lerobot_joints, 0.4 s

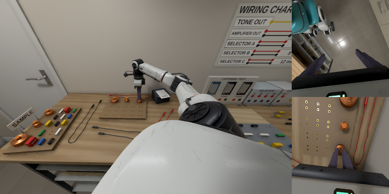R joints 46 72 -31 67 -108 99 -37, 425 -617 917, 0 0 -100, 41 -91 0, 16. L joints 144 77 -102 125 125 -115 55, 271 330 1143, 0 0 -100, 0 100 0, 128. Torso joints 370. Base. Head -64 35. Camera 109 -80 1357, 36 -74 -57, -90 -44 0
{"right_j1.pos": 45.9, "right_j2.pos": 71.7, "right_j3.pos": -31.1, "right_j4.pos": 67.0, "right_j5.pos": -108.2, "right_j6.pos": 99.4, "right_j7.pos": -37.0, "right_grip.pos": 13, "left_j1.pos": 144.0, "left_j2.pos": 77.3, "left_j3.pos": -101.8, "left_j4.pos": 125.4, "left_j5.pos": 125.3, "left_j6.pos": -115.4, "left_j7.pos": 55.1, "left_grip.pos": 100, "t1.pos": 370.2, "forward.pos": 0.0, "left.pos": 0.0, "turn_left.pos": 0.0, "pan.pos": -64.2, "tilt.pos": 34.8}

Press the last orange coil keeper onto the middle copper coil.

{"right_j1.pos": 46.2, "right_j2.pos": 71.6, "right_j3.pos": -31.1, "right_j4.pos": 66.9, "right_j5.pos": -108.4, "right_j6.pos": 99.6, "right_j7.pos": -37.1, "right_grip.pos": 24, "left_j1.pos": 143.9, "left_j2.pos": 77.3, "left_j3.pos": -101.8, "left_j4.pos": 125.5, "left_j5.pos": 125.3, "left_j6.pos": -115.3, "left_j7.pos": 55.1, "left_grip.pos": 100, "t1.pos": 370.5, "forward.pos": 0.0, "left.pos": 0.0, "turn_left.pos": 0.0, "pan.pos": -64.1, "tilt.pos": 34.8}
